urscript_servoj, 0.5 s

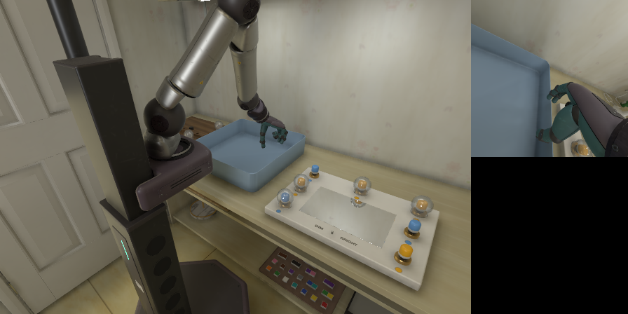R joints 49 40 45 127 56 -33 -61, 478 -83 137, 0 0 -100, 93 -37 0, 67, tips 15 6 125, 23 88 126, 6 88 125, -10 40 66, -21 39 59. Torso joints 708. Base. Camera -302 -609 606, 63 60 -49, 66 -75 -5
servoj([0.8633, 0.6920, 0.7849, 2.2227, 0.9851, -0.5761, -1.0712])
rq_move(77)
set_thumb([0.015, 0.006, 0.125])
set_index([0.023, 0.088, 0.126])
set_middle([0.006, 0.088, 0.125])
set_ring([-0.010, 0.040, 0.066])
set_little([-0.021, 0.039, 0.059])
set_torso([0.708])
set_base([0.000, 0.000, 0.0000])

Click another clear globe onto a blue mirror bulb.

servoj([0.5563, 0.7416, 0.8998, 2.2525, 1.0736, -0.7408, -1.0567])
rq_move(78)
set_index([0.023, 0.089, 0.126])
set_little([-0.022, 0.039, 0.059])
